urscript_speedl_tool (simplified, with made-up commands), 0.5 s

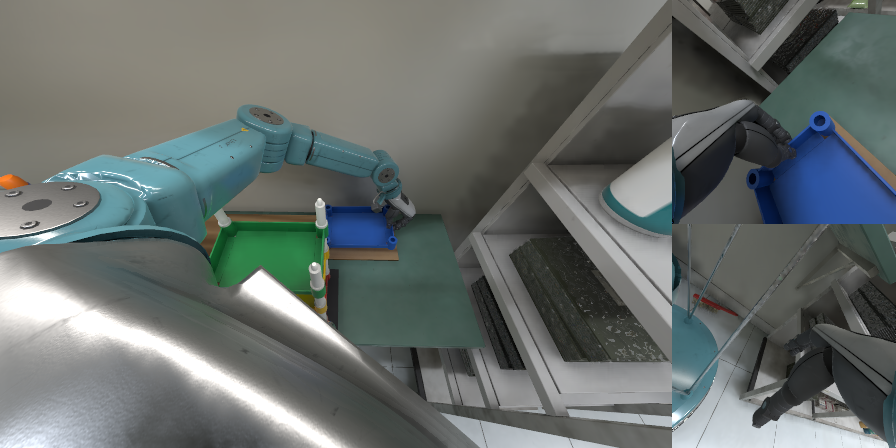R 232 860 -139, 6 100 1, 27 -2 96, 96, tips 15 -12 123, 21 106 124, 4 106 125. L 174 564 415, -19 98 1, -98 -19 4, 0, tips 16 -41 124, 21 -52 125, 5 -53 125. Base. Head 38 53. Camera 1460, 0 80 60, 100 0 0

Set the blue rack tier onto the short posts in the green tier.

right: speedl(in_tool([0.000, 0.000, 0.000, 0.00, 0.00, 0.00]), a=5)
right: rq_move(0)
right: set_thumb([0.000, 0.000, 0.000])
right: set_index([0.000, 0.000, 0.000])
right: set_middle([0.000, 0.000, 0.000])
left: speedl(in_tool([0.076, -0.044, -0.150, -0.01, -0.02, 0.16]), a=5)
left: rq_move(254)
left: set_thumb([0.000, 0.000, 0.000])
left: set_index([0.000, 0.000, 0.000])
left: set_middle([0.000, 0.000, 0.000])
set_base([0.000, 0.000, 0.000])
set_head([0.00, 0.00])
